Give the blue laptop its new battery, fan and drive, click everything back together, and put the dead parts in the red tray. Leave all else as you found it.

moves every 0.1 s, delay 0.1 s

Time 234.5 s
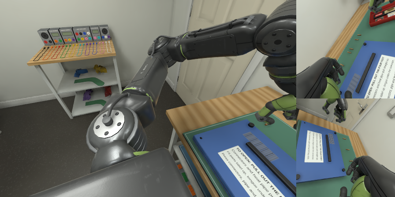C542 R602560221500600500535499594018t517524606i517570608m507544574r490540566l479539559e581535127 L582560294500600500404500526025t516481606i516425608m506456575r490460566l479461560e518542357 E570542

Le500496499 B497529499
B496534499
B495539499
R499499501 B495544499
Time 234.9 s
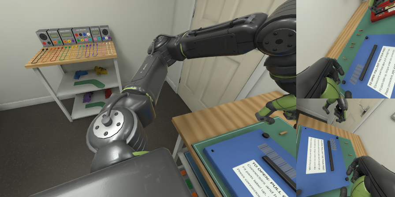C542 R602560221500600500535499594018t517524606i517570608m507544574r490540566l479539559e581535126 L582560293500600500404500526025t516481606i516425608m506456575r490460566l479461560e518541356 E570542

B494548499
B494552499
B493555499
B493558498
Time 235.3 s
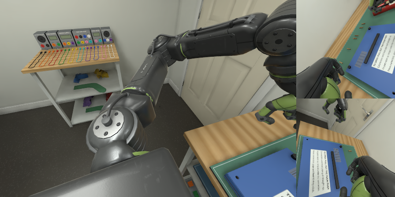C542 R602560221500600500535500594018t517524606i517570608m507544574r490540566l479539559e582535124 L582560293500600500404500526025t516481606i516425608m506456575r490460566l479461560e519541355 E570542

B492562498
B492565498
B492567498
B492568498
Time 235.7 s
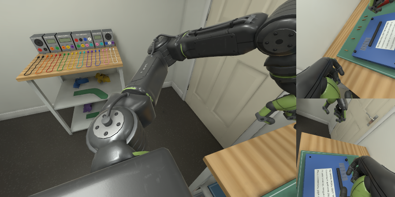C542 R602560221500600500535499594018t517524606i517570608m507544574r490540566l479539559e581535127 L582560293500600500404500526025t516481606i516425608m506456575r490460566l479461560e517541357 E570542

B492570498
B491572499
B491572498
B491572498
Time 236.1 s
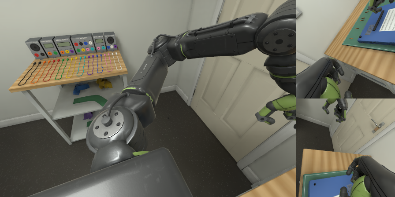C542 R602560221500600500535500594018t517524606i517570608m507544574r490540566l479539559e582535123 L582560293500600500404500526025t516481606i516425608m506456575r490460566l479461560e519541354 E570542

B492573498
B492573498
B491571498
B491569498
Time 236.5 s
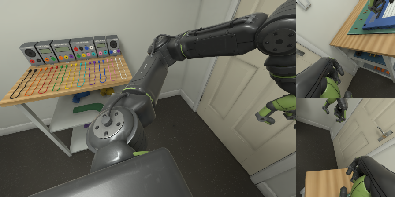C542 R602560221500600500535500594018t517524606i517570608m507544574r490540566l479539559e583535123 L582560293500600500404500526025t516481606i516425608m506456575r490460566l479461560e519541353 E570542

B492568499
B492566498
B492564498
B493561498
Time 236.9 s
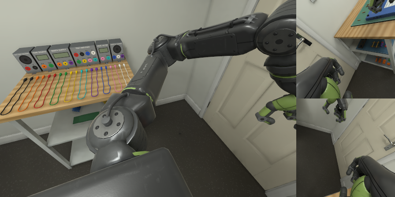C542 R602560221501600500535500594018t517524606i517570608m507544574r490540566l479539559e583535124 L582560293500600500404500526025t516481606i516425608m506456575r490460566l479461560e519541354 E570542

B493558499
B493554499
B494550499
B495546499
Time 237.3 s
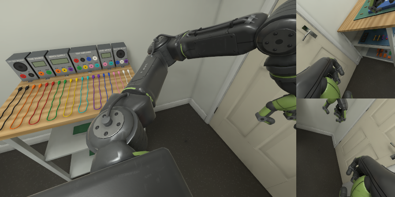C542 R602560221501600500535500594018t517524606i517570608m507544574r490540566l479539559e582535124 L582560293500600500404500526025t516481606i516425608m506456575r490460566l479461560e519541354 E570542

B495542499
B495537499
B496532499
B497528499
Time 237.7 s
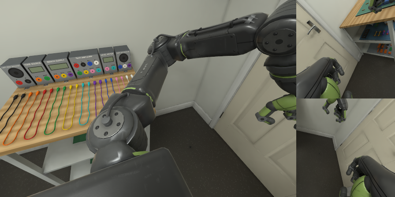C542 R602560221501600500535500594018t517524606i517570608m507544574r490540566l479539559e582535125 L582560293500600500404500526025t516481606i516425608m506456575r490460566l479461560e518541355 E570542

B497523499
B498517499
B499511500
B499506500
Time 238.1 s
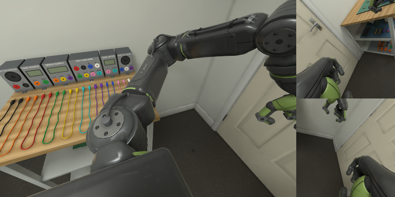C542 R602560221501600500535500594018t517524606i517570608m507544574r490540566l479539559e581535126 L582560293500600500404500526025t516481606i516425608m506456575r490460566l479461560e518541356 E570542

hold
hold
hold
hold
